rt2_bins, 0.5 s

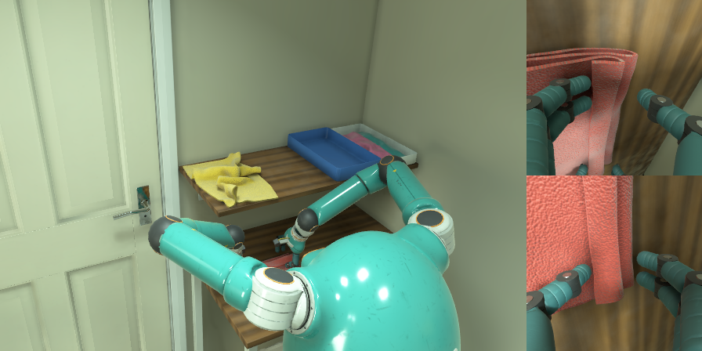R 515 -150 44, 46 2 -89, 88 -9 46, 46, tips 0 -32 145, 12 31 147, -12 31 147. L 543 42 46, 42 -24 -87, 89 -4 44, 46, tips 0 32 145, 12 -31 146, -12 -31 147. Base. Camera -599 680 1069, 74 -49 -46, -53 -85 4

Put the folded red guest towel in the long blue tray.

0 157 127 134 154 111 143 162 128 128 128 128 128 128 128 128 128 157 128 134 113 118 120 161 128 128 128 128 128 128 128 128 128 128 128 128
